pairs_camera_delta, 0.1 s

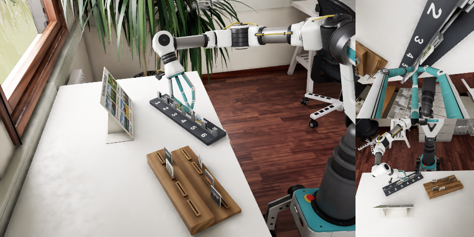R 46 -41 1234, 37 92 10, 80 -37 47, 0, tips 0 -7 199, 4 4 199, -4 4 199. Camera 744, -5 -82 -57

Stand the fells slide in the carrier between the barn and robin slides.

position x=+0 y=+5 z=+4 rotation rx=+0.0 ry=+0.0 rz=+0.0 grip=+6 thumb thumb_x=-1 thumb_y=+14 thumb_z=-5 index index_x=-16 index_y=-11 index_z=-8 middle middle_x=+12 middle_y=-9 middle_z=-6
